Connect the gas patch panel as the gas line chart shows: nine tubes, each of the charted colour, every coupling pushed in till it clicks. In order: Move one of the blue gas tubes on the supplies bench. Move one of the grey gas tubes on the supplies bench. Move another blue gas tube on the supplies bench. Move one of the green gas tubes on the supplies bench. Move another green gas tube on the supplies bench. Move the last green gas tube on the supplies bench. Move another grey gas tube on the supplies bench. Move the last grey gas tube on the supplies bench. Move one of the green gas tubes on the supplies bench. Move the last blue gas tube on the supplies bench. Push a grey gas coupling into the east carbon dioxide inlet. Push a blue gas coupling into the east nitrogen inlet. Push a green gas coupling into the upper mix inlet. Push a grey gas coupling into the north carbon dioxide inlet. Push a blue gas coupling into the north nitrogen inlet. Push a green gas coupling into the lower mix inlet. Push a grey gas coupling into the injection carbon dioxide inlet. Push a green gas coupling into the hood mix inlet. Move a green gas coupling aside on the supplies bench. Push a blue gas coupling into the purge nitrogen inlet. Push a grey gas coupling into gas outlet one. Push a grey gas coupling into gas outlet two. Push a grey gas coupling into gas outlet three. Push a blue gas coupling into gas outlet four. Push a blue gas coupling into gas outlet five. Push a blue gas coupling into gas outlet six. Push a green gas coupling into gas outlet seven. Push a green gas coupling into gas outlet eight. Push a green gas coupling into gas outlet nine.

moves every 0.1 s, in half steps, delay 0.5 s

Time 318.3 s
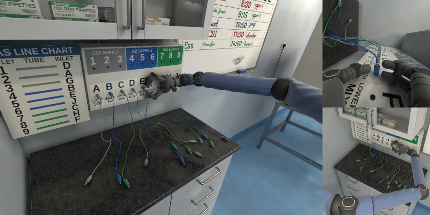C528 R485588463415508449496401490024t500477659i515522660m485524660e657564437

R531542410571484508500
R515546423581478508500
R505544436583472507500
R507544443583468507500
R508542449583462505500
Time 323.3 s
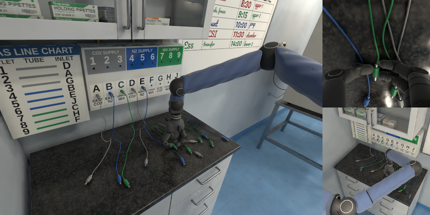C528 R527660433505599491588500548012t500482659i515516660m485516660e622527435

Rt500512494i500493496m500490496
Rt500518490i500489493m500485493
Rt500519489i500486492m500484492
Ri500486491
R502494498m500483491
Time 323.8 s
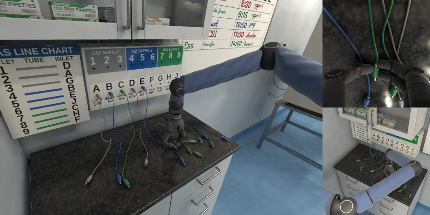C528 R527660433505599491588500548009t500481659i515511660m485515660e622527435

R502490498t500519488i500486491
R500484498
R499482496
R501476496
R502474498
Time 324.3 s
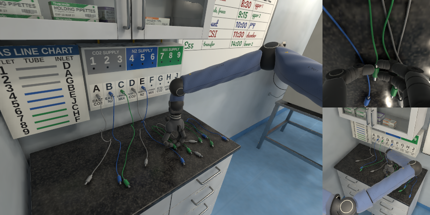C528 R527660433505599491588500548005t500484659i515511660m485514660e622527435

R502480498
hold
hold
hold
hold
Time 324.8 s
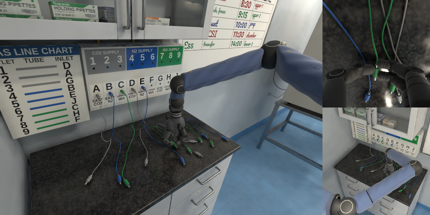C528 R527656433505600491588500548005t500485659i515511660m485514660e623525435

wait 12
R499466496
R499434496498504500500
R492410491495518507500e528472496
R485412487488534513500
R472434483480556521500
R465462481468574525500
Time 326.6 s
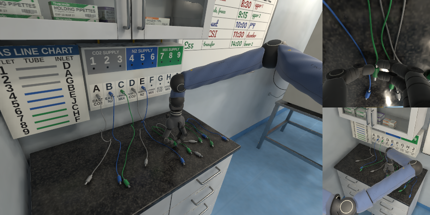C528 R527655433505599491588500548005t500485659i515511660m485514661e624524435

R463476481460582525500
R464476485455582521500e589566506
R467470488451578518500e588562502
R470464492446576517500e587564498
R477460497442574514500
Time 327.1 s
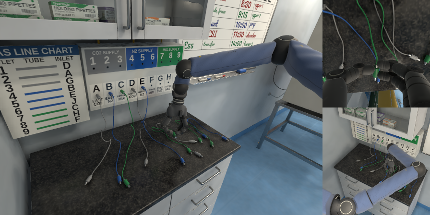C528 R521635430486597479598516511005t500485659i515511660m485514661e639525436

R482456504437572511500
R487454509432568508500
R492452512427564505500
R497450515423558502500
R502448518420554500500
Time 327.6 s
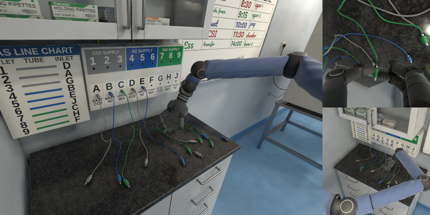C528 R512628427456582463581518444005t500485659i515511660m485514661e660539437

R507448523420548498500e555536480
R512448526420542496500e548526484
R514446530419536494500
R515448534417530495500
R514446538417524493500
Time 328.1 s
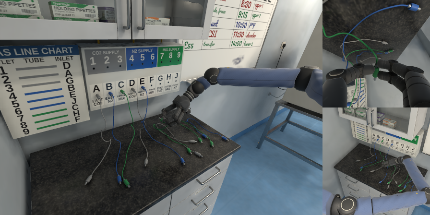C528 R509615430431555453536470412005t500485659i515511660m485514661e677552434

R512444547419520492500
R494444558429514492500
R463448577450508496500
R440456584471504500500
R438470574488502500500e419514523
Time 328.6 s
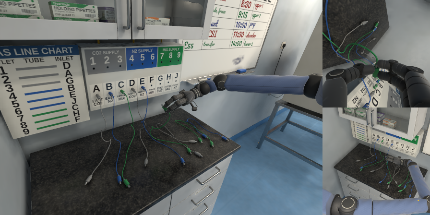C528 R511601438417526450504415448005t500485659i515511660m485514661e687558431

R450482555e430508518
R467488537e449506512
R482494522e465504509
hold
R498494500
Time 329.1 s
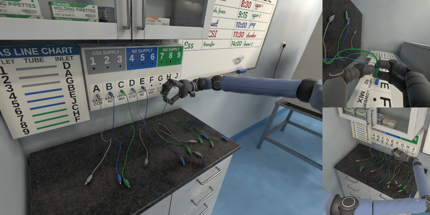C528 R504588457414509449495400492005t500485659i515511660m485514661e675563434

hold
R499496496
hold
hold
hold
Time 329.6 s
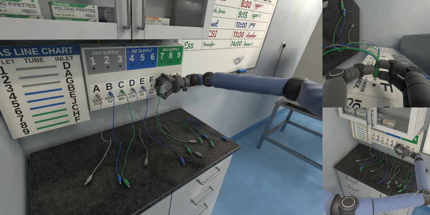C528 R497587464414508449495400492005t500485659i515510659m485514661e668562436

hold
hold
hold
R497496507500502500500
R495498515500504500500
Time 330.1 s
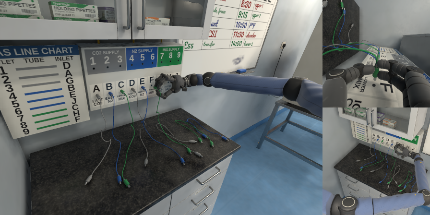C528 R497587464414508450495400492005t500485659i515510659m485514661e668562436

R493498514
R491496508
R490494502
R492496500
R493496497
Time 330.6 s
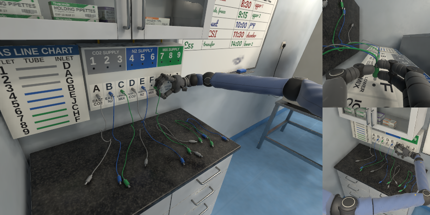C528 R496587466413508451495400492005t500485659i515510659m485514661e667563436

R494496499
R494496501
R496496503500502500500
R497496507
R496496509
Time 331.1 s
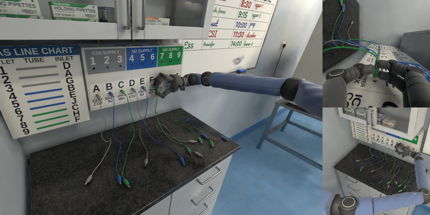C528 R494587468413508451495400492005t500485659i515510659m485514661e665563436

R496496509500500500500
hold
hold
R496496501
R499496496
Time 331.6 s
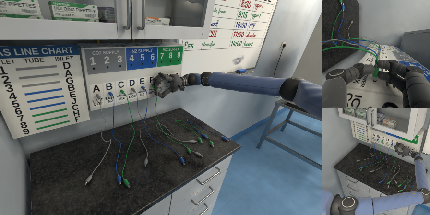C528 R494587468413508451495400492005t500485659i515510659m485514661e664563436

R499496494
hold
hold
hold
hold
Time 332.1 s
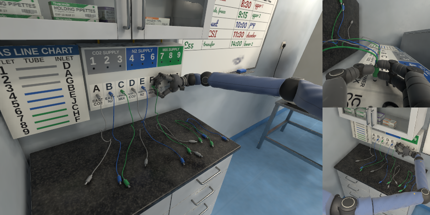C528 R494587468413508452495400493005t500485659i515510659m485514661e664563436

hold
hold
R500496498
hold
R498496500
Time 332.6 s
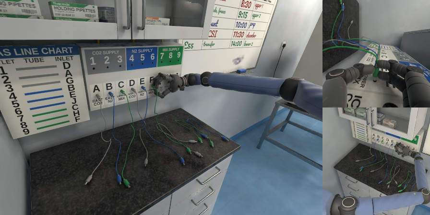C528 R494587468413508452495400492005t500485659i515510659m485514661e664563436

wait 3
R500496498
R501496496
R499498496
R501496496
R503492493
R501492496
R500496498
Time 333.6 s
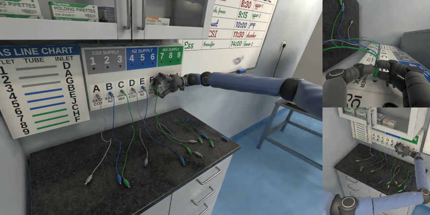C528 R494587468413508452495400492005t500485659i515510659m485514661e664563436

R498498500
R498496500
R498496500
hold
R500498500
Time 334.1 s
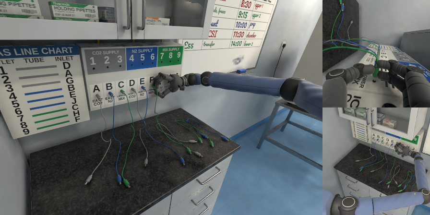C528 R494587468413508452495400492005t500485659i515510659m485514661e664563436

R504498499
hold
R502498498
R501498494
R501496496
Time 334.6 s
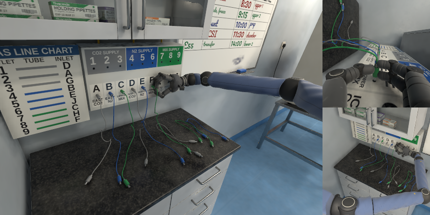C528 R494587468413508451495400492005t500485659i515510659m485514661e664563436

R500496498
hold
R498496500
R498496500
hold
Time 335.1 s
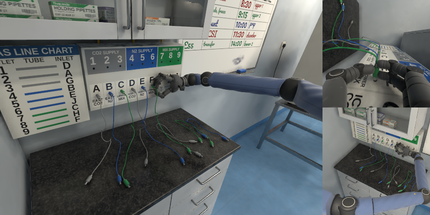C528 R494587468413508452495400492005t500485659i515510659m485514661e665563436

R495498497
R496498499
hold
R498496498
R498496500502500500500
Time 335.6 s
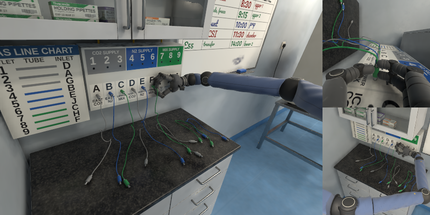C528 R494587469413508452495400492005t500485659i515510659m485514661e664564436

R496496501502500502500
R496496501502502502500
R496496501
hold
R498494500
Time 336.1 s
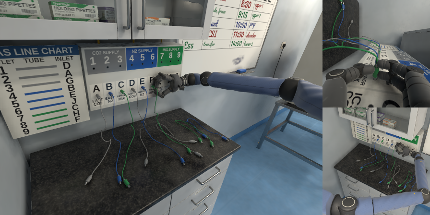C528 R493587469413508452495400492005t500485659i515510659m485514661e664563436

hold
R496496501
R496496501
R496496503
hold
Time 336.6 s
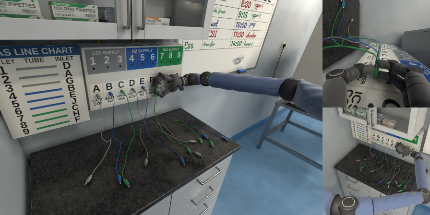C528 R493587469412508453495401491005t500485659i515510659m485514661e663564436

R496494503
hold
hold
hold
R499496496
hold
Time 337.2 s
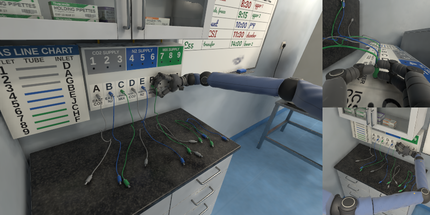C528 R493587470412508453495401491005t500485659i515510659m485514661e663564436

hold
R500496498
hold
R498496498
R495496503498498498500
R493496506
R491496508498498498500
R490496510
R490496512
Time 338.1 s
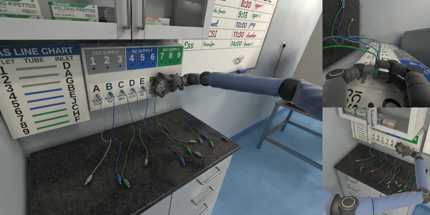C528 R493587470412508453495401491005t500485659i515510659m485514661e663564436

R492496510
R493496507
hold
hold
R495496505t500517489i500487493m500484491
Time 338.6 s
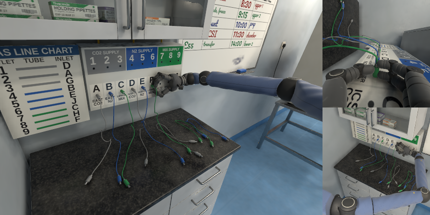C528 R492587471413508451495400493005t500485659i515510659m485514661e660564437

R496496503t500509494i500495497m500492495
R498496500t500497499i500506500m500503498
R500496500t500492501i500511501m500508500
Rt500491501i500512501m500508500
R504494499t500494500i500508501m500508500
R515492501t500498499i500503500m500508501
R527492505t500501499i500499500
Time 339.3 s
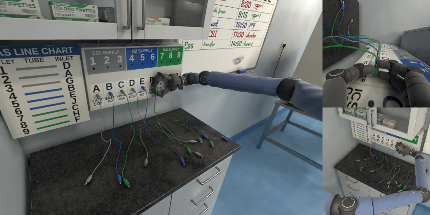C528 R492587471413508451495400493006t500484659i515511659m485514660e661564437

R545496499t500501500i500499500m500504501
R556500484m500499500
R570504465m500497500
R578508443500500498500
R578524425495500485500
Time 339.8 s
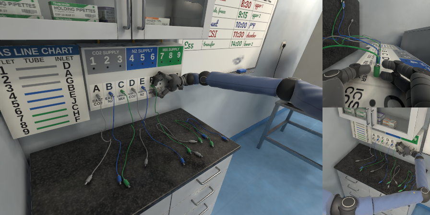C528 R494587472413508451495400492025t500476658i515523660m485523660e663564437

R568546415489502468500m500499500
R554566417482508444500e554466483
R546582427477514427500e528464488
R545584442477522419500e506468501
R548580455479528417500
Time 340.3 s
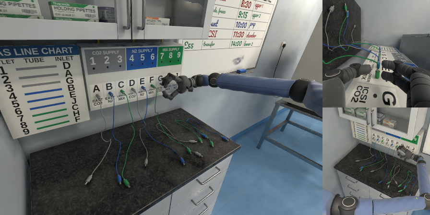C528 R511589465413510452493401493023t500477658i515522660m485522660e683562432

R554568466481534416500
R560560473483540418500
R563546481488546421500
R569536488492552422500
R574524491497556425500
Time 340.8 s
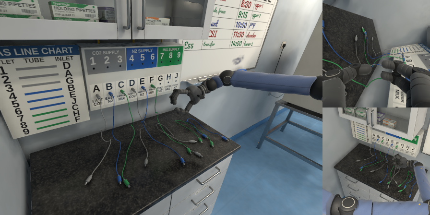C528 R525610447423548459442420514022t500477658i515522660m485522660e692554429

R574514493500558433500e442472518
R556504495504544450500
R536498497506528468500
R524498495506520478500e471480506
R520498496504518481500e475464505
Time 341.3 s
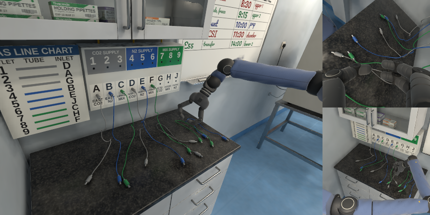C528 R543625443457587476419474553022t500477658i515522660m485522660e684550432

R520496496504518481500e476456505
R520496496505518483500e478450502
R522498496505518483500e478448501
R528500496506522480500e478448501
R534502495508528478500e475442499
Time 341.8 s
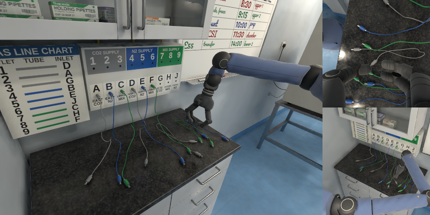C528 R556627443482598489435496576022t500477658i515522660m485522660e677544434

R536504495510532478500e467432497
R534510495510530480500e465444497
R524520497509522484500e470474502
R516524497506512489500e478496504
R507514496503506495500
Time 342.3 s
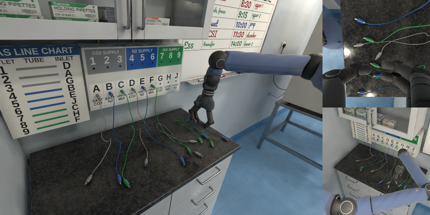C528 R563628444496600496451502587022t500477658i515522660m485522660e671530434

R504502497
R501496496502500500500
hold
hold
R495498497 B500500499
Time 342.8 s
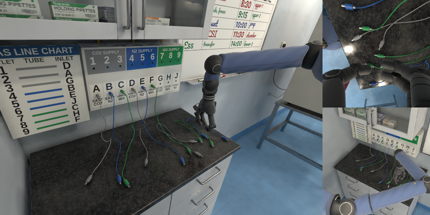C528 R570633444510599502469501595022t500477658i515522660m485522660e666522433

R489496494500498500500 B500500497
R478496492500496500500 B500500493
R467496488500494500500 B500500488
R456496487500494500500 B500500485
R450496486500494500500 B500500482
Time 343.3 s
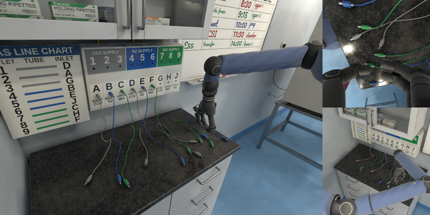C528 R570633444510599503470500595022t500477658i515522660m485522660e665522433

R443496483500492500500 B500500480
R439496482500492502500e442488506 B500500478
R439496482500492502500e444488505 B500500478
R441496481500492502500e444490505 B500500478
R445496483500492500500 B500500480
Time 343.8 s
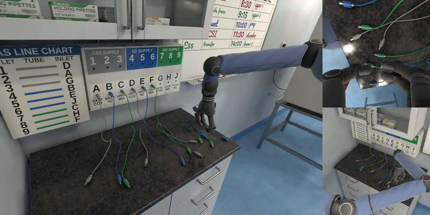C528 R569633443510599503469500595022t500477658i515522660m485522660e664520433

R452496485500492500500 B500500482
R461498488500494500500 B500500485
R469496490500496502500 B500500488
R480496492 B500500493
hold
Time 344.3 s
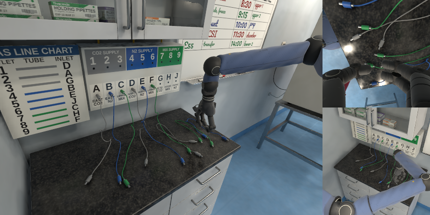C528 R569633444510599503470500595022t500477658i515522660m485522660e664516431

hold
hold
R483512497
R463532497500498502500
R446556497
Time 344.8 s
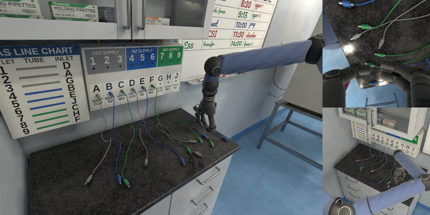C528 R570633444510599503470500595022t500477658i515522660m485522660e664516430

R440570498499498504500e441534512
R447578499
R461578498501498504500
R477566497
R489550498
